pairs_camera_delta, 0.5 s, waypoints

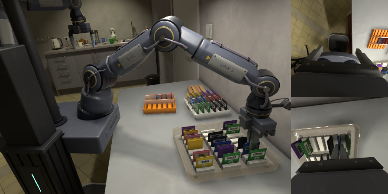R 363 162 600, 11 90 42, 8 41 -91, 5. L -354 -291 1013, 10 90 41, 99 -4 -17, 110. Base. Camera 500, -11 -90 -41

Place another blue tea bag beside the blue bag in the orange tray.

R: position x=-3 y=-22 z=-10 rotation rx=-0.3 ry=+0.5 rz=+0.5 grip=+1 | L: position x=+0 y=+0 z=+0 rotation rx=+0.0 ry=+0.0 rz=-0.1 | base forward=+0 left=+0 turn_left=+0.1
